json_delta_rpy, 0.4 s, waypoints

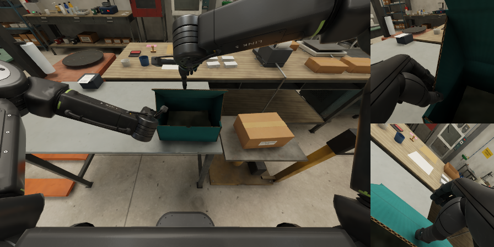R 542 1 335, 18 -1 -98, 98 -3 18, 58, tips 13 6 105, 17 78 106, 3 77 105, -10 79 102, -24 80 90. L 527 133 163, 53 -32 -78, -65 -75 -13, 3, tips 13 -28 106, 21 -47 107, 5 -40 103, -8 -36 47, -19 -36 43. Base. Head 0 50. Camera 131 1 578, 64 0 -77, 0 -100 0

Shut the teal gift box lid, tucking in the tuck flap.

{"right": {"position": {"x": -6.9, "y": -0.1, "z": -12.9}, "grip": 0.86, "thumb": {"thumb_x": 0.2, "thumb_y": -10.0, "thumb_z": -1.2}, "index": {"index_x": 0.0, "index_y": -0.4, "index_z": 0.0}, "middle": {"middle_x": -0.5, "middle_y": 1.9, "middle_z": 0.0}, "ring": {"ring_x": 0.0, "ring_y": 0.5, "ring_z": 0.0}, "little": {"little_x": 0.7, "little_y": -0.4, "little_z": -0.2}}, "left": {"position": {"x": 0.0, "y": -0.5, "z": -0.6}, "rotation": {"roll": 0.0, "pitch": 0.4, "yaw": -0.6}, "grip": 0.00, "thumb": {"thumb_x": -4.8, "thumb_y": -17.5, "thumb_z": -6.1}, "index": {"index_x": -2.6, "index_y": 11.1, "index_z": -4.0}, "middle": {"middle_x": 0.0, "middle_y": 0.2, "middle_z": -0.1}, "ring": {"ring_x": -0.1, "ring_y": -0.2, "ring_z": -0.1}, "little": {"little_x": 0.2, "little_y": 0.0, "little_z": 0.0}}, "head": {"pan": 0.1, "tilt": 0.0}}
